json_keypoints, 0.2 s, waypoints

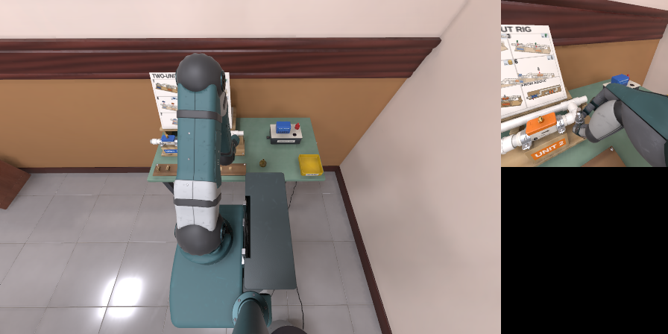R 64 -494 187, 47 -47 -75, -71 -70 0, 5, tips 15 33 124, 16 60 125, 7 45 63. Base. Head -90 58. Camera -60 105 912, 0 -53 -85, -100 0 0
{"arm": {"points": [7.8, -436.8, 276.1, 72.9, -484.9, 186.6, 55.3, -502.3, 186.7], "thumb": [15.3, 32.6, 124.1], "index": [16.2, 60.2, 125.3], "middle": [6.9, 44.5, 63.3]}, "base": [0.0, 0.0, 0.000], "head": [-1.572, 1.014]}

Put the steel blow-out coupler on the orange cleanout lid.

{"arm": {"points": [44.1, -483.9, 282.0, 111.1, -528.5, 192.5, 98.1, -543.7, 192.6], "thumb": [17.3, 51.4, 117.5], "index": [19.0, 41.4, 117.7], "middle": [6.9, 44.5, 63.2]}}
